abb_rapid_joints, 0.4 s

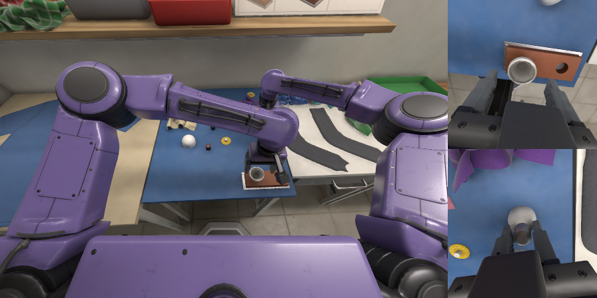R joints 108 30 62 80 -46 -88 69, 582 -167 56, 1 0 -100, 0 -100 0, 32. L joints 115 -2 79 99 -40 -90 121, 334 -118 112, 0 0 -100, 0 -100 0, 75. Torso joints 625. Base. Head 0 57. Camera 120 0 567, 54 0 -84, 0 -100 0
T_ROB_R: MoveAbsJ [107.5,30.2,61.6,80.1,-45.6,-88.1,69.5], vmax, fine, tool0;
T_ROB_R: g_MoveTo 32.3;
T_ROB_L: MoveAbsJ [114.5,-1.5,78.5,98.9,-40.3,-89.6,121.3], vmax, fine, tool0;
T_ROB_L: g_MoveTo 75.4;
Set_torso [624.8];
Set_base [0.0,0.0,0.0];
Set_head [0.0,57.4];

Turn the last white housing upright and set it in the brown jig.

T_ROB_R: MoveAbsJ [107.4,30.2,62.0,80.0,-45.6,-88.5,69.7], vmax, fine, tool0;
T_ROB_R: g_MoveTo 24.3;
T_ROB_L: MoveAbsJ [114.7,-1.5,78.6,98.9,-40.1,-89.7,121.3], vmax, fine, tool0;
Set_torso [623.3];
Set_head [0.1,57.4];
